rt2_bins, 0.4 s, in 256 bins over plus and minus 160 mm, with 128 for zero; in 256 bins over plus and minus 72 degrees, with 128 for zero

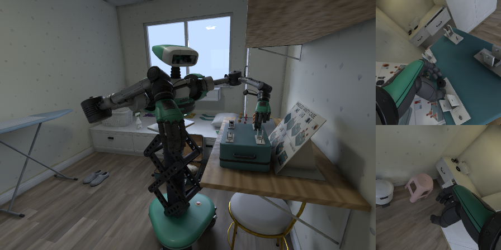R 423 -490 1116, 1 1 -100, 82 -57 0, 42, tips 15 18 125, 21 75 125, 4 76 125, -12 76 122, -28 78 109. L 508 108 1016, -2 -2 -100, -23 97 -2, 36, tips 15 -21 124, 24 -72 126, 6 -72 125, -10 -41 64, -21 -39 58. Base. Camera 753 -881 1336, -56 77 -30, 81 58 -4

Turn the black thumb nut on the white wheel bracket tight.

0 128 128 128 128 128 128 143 128 128 128 128 128 128 128 128 128 128 128 128 128 128 128 129 122 128 128 128 128 144 128 128 128 128 128 128 128 128 128 128 128 128 128 128 128 128 128 128
